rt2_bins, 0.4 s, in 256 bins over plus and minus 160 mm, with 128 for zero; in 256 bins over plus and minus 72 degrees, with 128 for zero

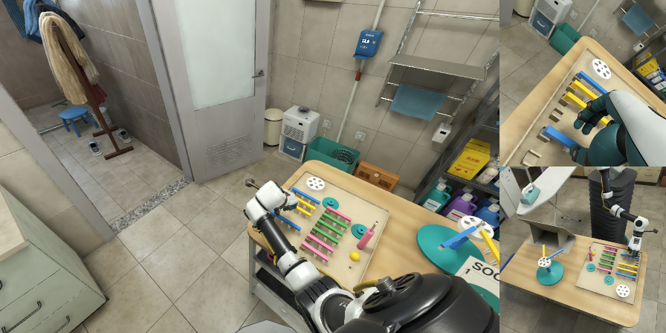R 460 -415 81, -1 0 -100, 36 -93 0, 20, tips 15 30 124, 24 65 126, 6 64 125, -10 40 66, -22 39 60. Base. Head -30 42. Camera 64 -46 790, 64 -37 -67, -50 -87 0

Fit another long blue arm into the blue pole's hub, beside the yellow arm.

0 128 128 127 128 128 128 201 128 128 128 128 128 128 128 128 128 128 128 128 128 128 128 128 128 128 128 128
